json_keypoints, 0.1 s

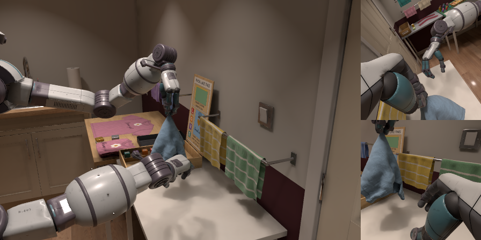R 796 -204 981, -3 56 -83, 82 48 30, 51, tips 21 22 153, 30 93 154, 6 94 154. L 801 3 1183, -7 -2 -100, -31 95 0, 0, tips 21 -49 153, 29 -61 154, 6 -60 154. Base. Camera 693 -1215 1543, 12 94 -31, 99 -13 -1
{"right": {"points": [799.7, -271.7, 1079.9, 767.2, -221.0, 970.2, 825.6, -187.1, 991.4], "thumb": [21.1, 22.3, 153.2], "index": [29.7, 93.1, 154.4], "middle": [5.9, 93.7, 154.2]}, "left": {"points": [809.7, 5.9, 1302.4, 797.9, 12.7, 1182.8, 804.0, -6.3, 1182.8], "thumb": [21.5, -48.9, 153.2], "index": [28.8, -61.0, 154.3], "middle": [6.2, -59.7, 154.4]}, "base": [0.0, 0.0, 0.000]}

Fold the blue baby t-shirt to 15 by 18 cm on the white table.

{"right": {"points": [807.2, -266.4, 1076.6, 772.8, -209.6, 970.5, 836.3, -183.4, 987.6], "thumb": [21.3, 22.0, 152.5], "index": [29.6, 92.6, 154.4], "middle": [5.9, 93.0, 154.2]}, "left": {"points": [809.9, 6.0, 1302.5, 798.1, 12.8, 1182.8, 804.2, -6.2, 1182.8], "thumb": [25.2, -77.7, 140.9], "index": [28.7, -42.0, 145.4], "middle": [6.9, -50.7, 149.5]}, "base": [0.1, 0.0, 0.000]}
